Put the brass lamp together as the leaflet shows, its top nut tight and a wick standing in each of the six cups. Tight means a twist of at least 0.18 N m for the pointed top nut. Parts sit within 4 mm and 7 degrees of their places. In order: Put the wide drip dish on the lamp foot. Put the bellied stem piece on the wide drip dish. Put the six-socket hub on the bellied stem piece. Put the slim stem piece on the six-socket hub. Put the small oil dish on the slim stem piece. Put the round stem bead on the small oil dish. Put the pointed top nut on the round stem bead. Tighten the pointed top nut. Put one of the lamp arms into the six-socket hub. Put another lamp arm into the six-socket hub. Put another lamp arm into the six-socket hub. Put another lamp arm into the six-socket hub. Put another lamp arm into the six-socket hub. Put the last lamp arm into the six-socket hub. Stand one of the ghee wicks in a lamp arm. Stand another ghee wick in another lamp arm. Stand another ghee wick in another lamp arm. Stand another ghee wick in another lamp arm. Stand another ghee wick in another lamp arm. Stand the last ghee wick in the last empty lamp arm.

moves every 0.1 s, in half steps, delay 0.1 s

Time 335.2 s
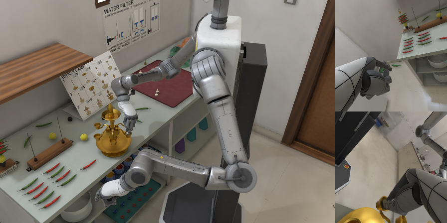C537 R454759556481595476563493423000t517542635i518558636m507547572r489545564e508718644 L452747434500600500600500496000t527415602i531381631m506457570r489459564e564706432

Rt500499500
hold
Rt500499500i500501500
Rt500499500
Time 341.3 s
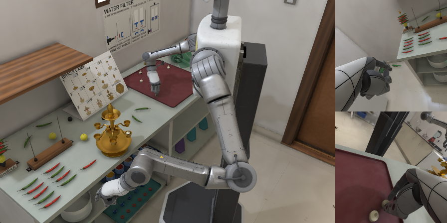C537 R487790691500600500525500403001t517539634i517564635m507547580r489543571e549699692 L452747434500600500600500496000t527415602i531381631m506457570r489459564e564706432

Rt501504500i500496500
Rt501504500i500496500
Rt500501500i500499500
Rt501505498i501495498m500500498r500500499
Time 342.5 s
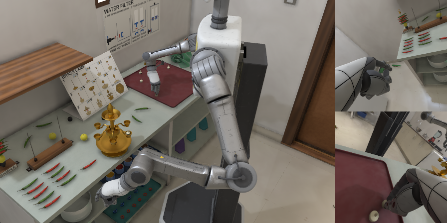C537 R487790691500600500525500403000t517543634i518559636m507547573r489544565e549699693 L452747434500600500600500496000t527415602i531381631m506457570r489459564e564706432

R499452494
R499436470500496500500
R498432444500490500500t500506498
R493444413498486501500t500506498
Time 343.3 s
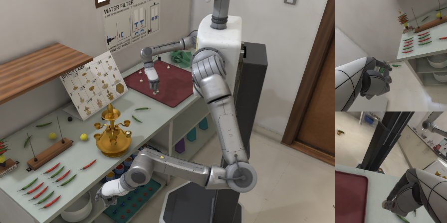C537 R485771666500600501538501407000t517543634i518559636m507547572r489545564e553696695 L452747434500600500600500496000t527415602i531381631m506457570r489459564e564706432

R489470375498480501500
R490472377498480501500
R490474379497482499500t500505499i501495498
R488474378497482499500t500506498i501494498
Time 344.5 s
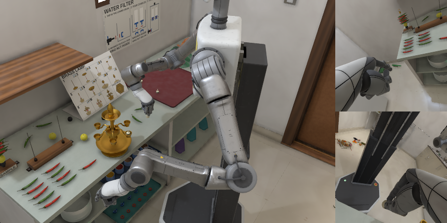C537 R477755584501600501575500433000t517543635i518559635m507547572r489545564e513714661 L452747434500600500600500496000t527415602i531381631m506457570r489459564e564706432

R478484380498480501500t500506498m500500499e410474409
R471484384498482501500t500506498e421476395
R464484384498480501500t500506498e411450398
R452486390498478501500t500506498e399420401
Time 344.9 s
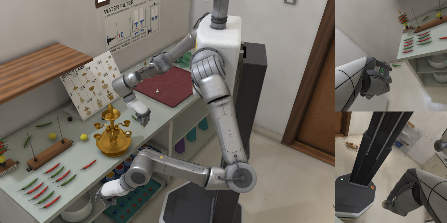C537 R471752557501600501584500446000t517543634i518559635m507547572r489545564e494709639 L452747434500600500600500496000t527415602i531381631m506457570r489459564e564706432

R432486401498480501500t500506498e418422388
R410488425496478502500t499506498e440430380
R397492448496478502500t499506498e444410383
R394496476499480503500t499506498e449394394
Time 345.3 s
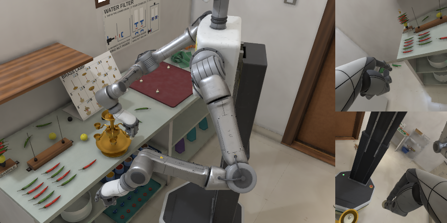C537 R454749533502600501593499463000t517543634i518559635m507547572r489545564e473688608 L452747434500600500600500496000t527415602i531381631m506457570r489459564e564706432

R403500505497484503500t499506498e464404407
R435504536497490503500t499506498e479436459
R471512555t499506498e484466514
R491520548t499505499e490486520
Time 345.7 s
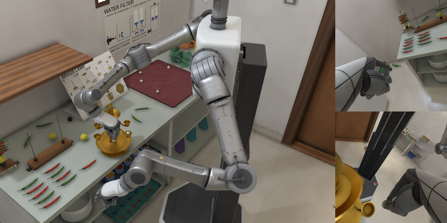C537 R437750534502600501596499473000t517543634i518559635m507547572r489545564e468674597 L452747433500600500600500496000t527415602i531381631m506457570r489459564e564706432

R498522529t499505499i501495499m500500501e498498501
R501514511t499505499r500499501
R504504500t499505498
Rt499505498m500500501
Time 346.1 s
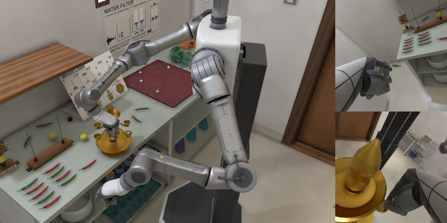C537 R435755541501600501596500473000t517543635i518559636m507547572r489545564e467673600 L452747434500600500600500496000t527415602i531381631m506457570r489459564e565706432

Rt499505498
Rt499505499
Rt499505499
R503498503t499505498
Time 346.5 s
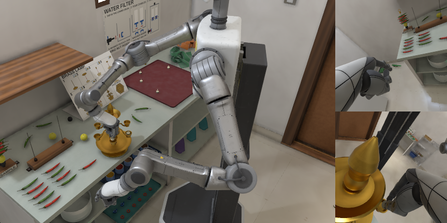C537 R435755541500600501596500473000t517543635i518559636m507547573r489544565e467673600 L452747434500600500600500496000t527415602i531381631m506457570r489459564e565706432

R504496505t499505498
Rt499505498
Rt499505499
Rt499505499
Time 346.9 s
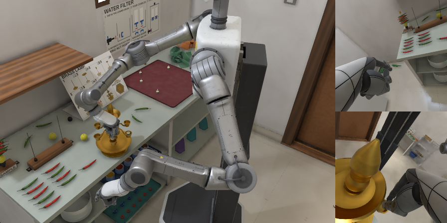C537 R436754541500600501596500473000t517543634i518559636m507547573r489544565e466673601 L452747434500600500600500496000t527415602i531381631m506457570r489459564e564706432

Rt499505499
R503504501501500497500t499505498
R500512500500500491500t499505498
R503518501499500489500t499505498
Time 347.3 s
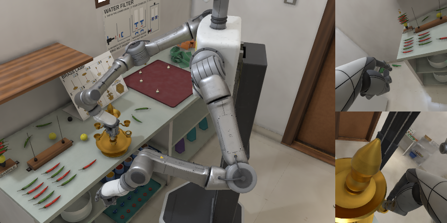C537 R435755541502600501596498473000t517543635i518559636m507547573r489544565e468674597 L452747434500600500600500496000t527415602i531381631m506457570r489459564e565706432

R505518502499500494500t499505498
R505512502t499505499
Rt499505499
Rt499505499
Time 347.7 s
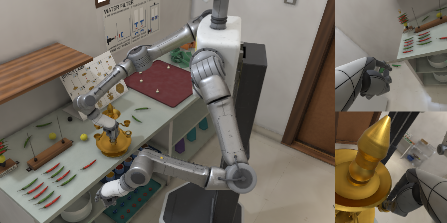C537 R436759541507600500596493473000t517543634i518559636m507547573r489544565e470675591 L452747434500600500600500496000t527415602i531381631m506457570r489459564e564706432

Rt499505498
R503498503t499505498
Rt499505498
Rt499503499i500497499
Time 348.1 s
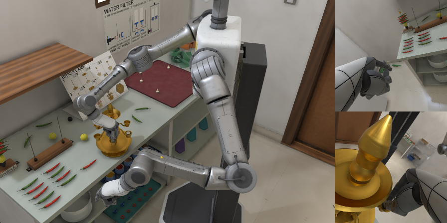C537 R436759541507600501596494473000t517543634i518559636m507547573r489544565e470675591 L452747434500600500600500496000t527415602i531381631m506457570r489459564e565706432

Rt500501500i500499500
Rt500499500i500501500
hold
Rt500499500i500501500
Rt500499500i500502500
Rt499496500i499505500
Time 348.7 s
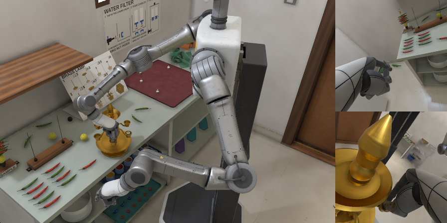C537 R436759541507600501596494473000t517541635i518560636m507547573r489544565e470675591 L452747434500600500600500496000t527415602i531381631m506457570r489459564e564706432

Rt499495500m500500502r500499503
Rm500499504r500499505
Rm499500505
Rm499499503r500500503
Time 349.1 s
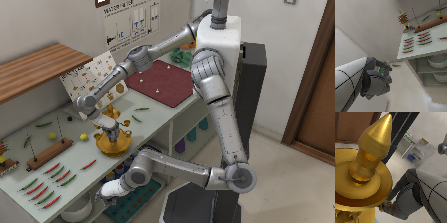C537 R436759541507600501596494473003t516536635i517565636m507547576r489543569e470676591 L452747434500600500600500496000t527415602i531381631m506457570r489459564e564706432

Rm500500502r500500502
Rm500500502
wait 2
R505478497t500498500i500502500
R508456490t500497500i500503500
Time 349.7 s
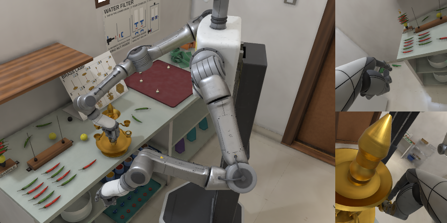C537 R436759541507600501596494473004t516536635i517565636m507547580r489543571e470676591 L452747434500600500600500496000t527415602i531381631m506457570r489459564e564706432

R514444469500504500500
R527444454500510500500
R547462474500522500500e493510565
R563482508500534500500
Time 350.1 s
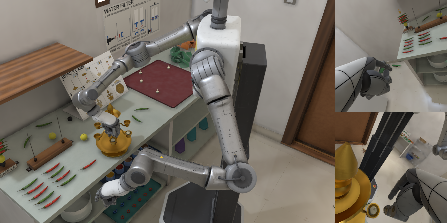C537 R438749534506600501595494470008t516533635i517568636m507547580r489543571e467671596 L452747434500600500600500496000t527415602i531381631m506457570r489459564e565706432

R572494528498542501500
R585498540498550501500
R596500550497560499500
R592502566497566499500
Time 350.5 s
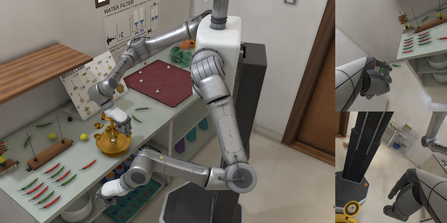C537 R453746538504600500582497442008t516533635i517568636m507547580r489543571e467677625 L452747434500600500600500496000t527415602i531381631m506457570r489459564e564706432

R580504582497566499500
R559504600497564499500
R538506615497562499500
R522510624499560498500
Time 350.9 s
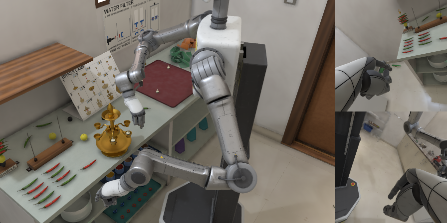C537 R470747559503600497539496408008t516533635i517568636m507547580r489543571e487682667 L452747434500600500600500496000t527415602i531381631m506457570r489459564e564706432

R514512626500558500500
R508512626500558500500
R503512626500558500500
R501516625503556501500
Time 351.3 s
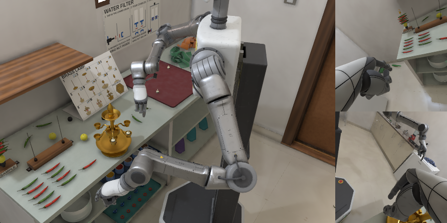C537 R472749586502600496495496400008t516533635i517568636m507547580r489543571e514682691 L452747434500600500600500496000t527415602i531381631m506457570r489459564e564706432

R497518627503556501500
R494518626503556501500
R492518627503556501500
R492518625503556501500
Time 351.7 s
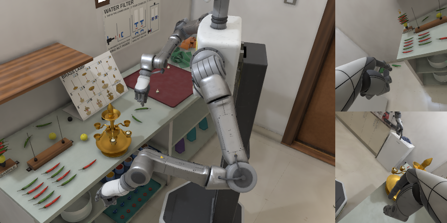C537 R471752609500600496459496409008t516533635i517568636m507547580r489543571e533680700 L452747434500600500600500496000t527415602i531381631m506457570r489459564e564706432

R492520627503556501500
R492522627503556501500
R492522627504556500500
R492524625504556500500
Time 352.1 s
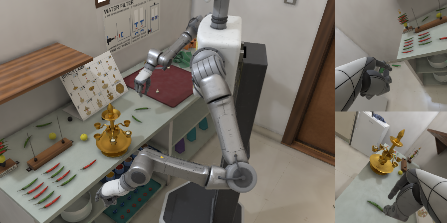C537 R469755636499600496425497434008t516533635i517568636m507547580r489543571e553677705 L452747434500600500600500496000t527415602i531381631m506457570r489459564e564706432

R492524625503556501500
R492524625503556501500
R492526625504556500500
R493528624504556498500
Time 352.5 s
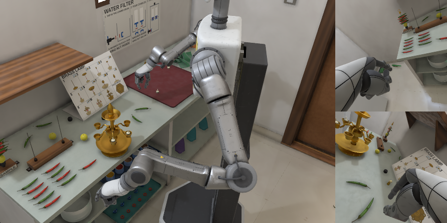C537 R466760663499600497405498470008t516533635i517568636m507547580r489543571e566679704 L452747434500600500600500496000t527415602i531381631m506457570r489459564e564706432

R494528626504556498500
R493528624504556500500
R493528624504556500500
R495530623504556498500
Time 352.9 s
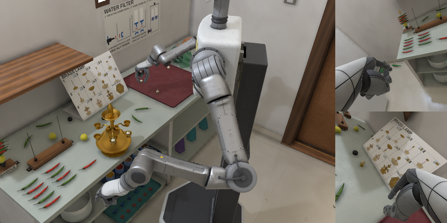C537 R463766693499600498401499516008t516533635i517568636m507547580r489543571e572689699 L452747434500600500600500496000t527415602i531381631m506457570r489459564e564706432

R493530624504552498500e478538481
R493532624504544498500e467526486
R494532622504534498500
R496538610504524498500
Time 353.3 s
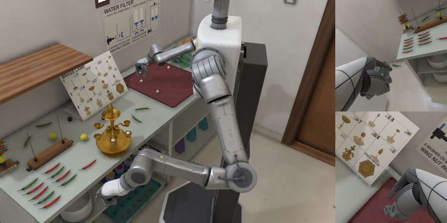C537 R461772716500600498412500547008t516533635i517568636m507547580r489543571e567693697 L452747434500600500600500496000t527415602i531381631m506457570r489459564e564706432

R496546592504516500500
R499546560504510500500
R504544527
R504528509
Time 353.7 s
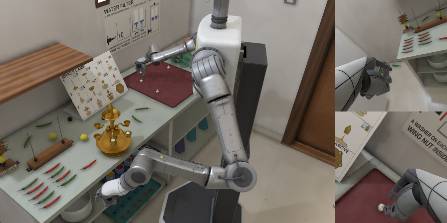C537 R459781736500600499419501558008t516533635i517568636m507547580r489543571e557697694 L452747434500600500600500496000t527415602i531381631m506457570r489459564e564706432

hold
hold
hold
hold
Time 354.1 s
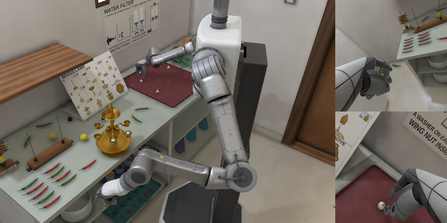C537 R459785737500600500419500558008t516533635i517568636m507547580r489543571e556700693 L452747434500600500600500496000t527415602i531381631m506457570r489459564e564706432

R501500497
R500500496
hold
hold
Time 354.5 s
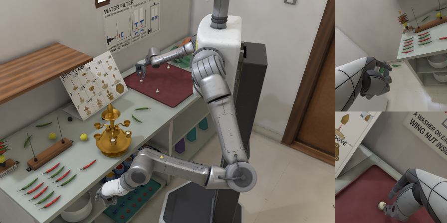C537 R459785737500600500419500559008t516533635i517568636m507547580r489543571e556700692 L452747434500600500600500496000t527415602i531381631m506457570r489459564e564706432

R502516499t500502500i500497500
R501532497t501506500i500494500
R501522497t501506500i500493500
R502506499t501506500i501493500
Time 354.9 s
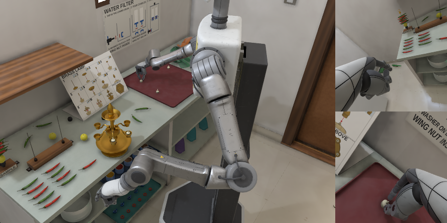C537 R459790736500600500419500559002t516537635i517564636m507547580r489543571e554702691 L452747434500600500600500496000t527415602i531381631m506457570r489459564e564706432

Rt501505500i501493499
Rt501505500i501494499
Rt500502499i500496499
R500498500t500506498i501493498m500500498r500500499
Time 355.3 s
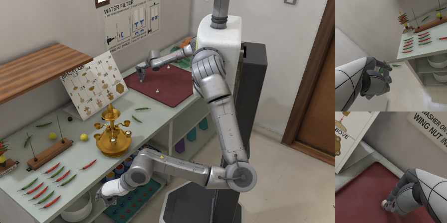C537 R459790736500600500419500559000t517541635i518559636m507547580r489543571e554703690 L452747434500600500600500496000t527415602i531381631m506457570r489459564e564706432

Rm500500496r500500497
Rt500507498i501492498
Rt501507498i501493498m500500497r500500497
Rt501507498m500500497r500500497
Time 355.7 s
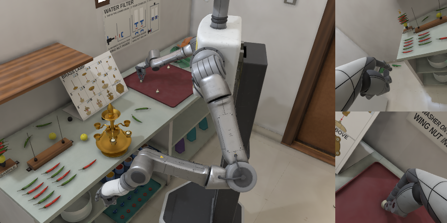C537 R459790736500600500419500559000t517541635i518557636m507547576r489543568e553703690 L452747434500600500600500496000t527415602i531381631m506457570r489459564e564706432

Rt501507498m500500497r500500497
hold
Rt501507498m500501498r500501498
hold
R502494499
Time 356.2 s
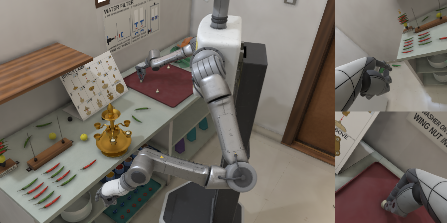C537 R459790736500600500419500559000t517541635i518557636m507548573r489544564e553703690 L452747434500600500600500496000t527415602i531381631m506457570r489459564e564706432

R501474497
R503452492
R505440469498498501500
R506436442498494501500
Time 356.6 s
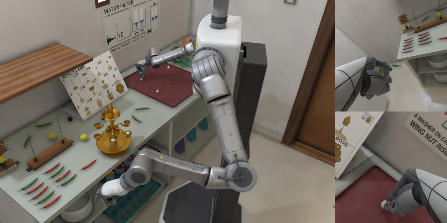C537 R459783735500600500419500558000t517541635i518557636m507548572r489545564e556700692 L452747434500600500600500496000t527415602i531381631m506457570r489459564e564706432

R504444414500492500500e543482513
R499458393500488500500
R485466386499482498500
R470468388497478499500
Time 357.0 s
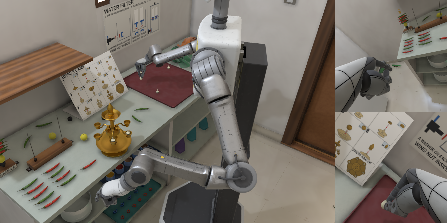C537 R459772715499600501415499552000t517541635i518557636m507548572r489544564e566697694 L452747434500600500600500496000t527415602i531381631m506457570r489459564e564706432

R460470389497474499500
R454470391497472499500
R452470392498472501500
R452470390498472501500e450502497
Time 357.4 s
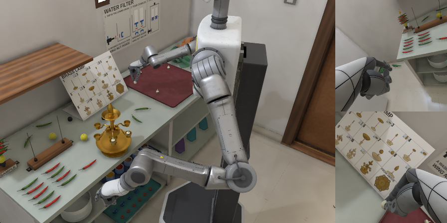C537 R450765691500600501406500535000t517541635i518557636m507548572r489544564e562698694 L452747434500600500600500496000t527415602i531381631m506457570r489459564e564706432

R454470391499472498500
R453472394499472498500
R452474392498472501500
R452474392498472501500
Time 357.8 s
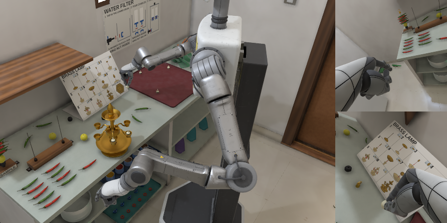C537 R440760667500600501401500514000t517541635i518557636m507548572r489545564e550700692 L452747434500600500600500496000t527415602i531381631m506457570r489459564e564706432

R452476392498472501500
R453478394500472500500
R453478394500470500500e420502475
R453480394498472501500e419498471
